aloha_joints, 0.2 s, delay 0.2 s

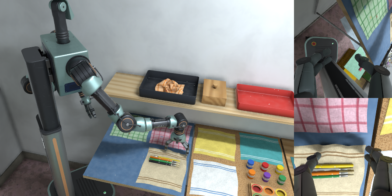R joints 24 24 58 22 -85 31, 521 -446 816, 0 0 -100, 73 -68 -1, 112, tips 0 -65 146, 12 64 147, -12 64 147. L joints -48 -7 126 31 -74 80, 187 92 834, 14 -54 -83, 1 -84 55, 59, tips 0 39 146, 12 -38 146, -12 -38 146. Torso joints 810. Base. Camera -216 -1330 1975, 42 71 -56, 87 -49 2
[-0.844, -0.114, 2.199, 0.533, -1.284, 1.399, 0.47, 0.000, 0.039, 0.146, 0.012, -0.038, 0.146, -0.012, -0.038, 0.146, 0.427, 0.419, 1.017, 0.384, -1.490, 0.534, 0.89, 0.000, -0.065, 0.146, 0.012, 0.064, 0.147, -0.012, 0.064, 0.147, 0.810, 0.000, 0.000, 0.000]

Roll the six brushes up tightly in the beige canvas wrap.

[-0.844, -0.114, 2.199, 0.533, -1.284, 1.399, 0.47, 0.000, 0.039, 0.146, 0.012, -0.038, 0.146, -0.012, -0.038, 0.146, 0.417, 0.418, 1.034, 0.385, -1.495, 0.540, 0.89, 0.000, -0.065, 0.146, 0.012, 0.064, 0.147, -0.012, 0.064, 0.147, 0.810, 0.000, 0.000, -0.001]
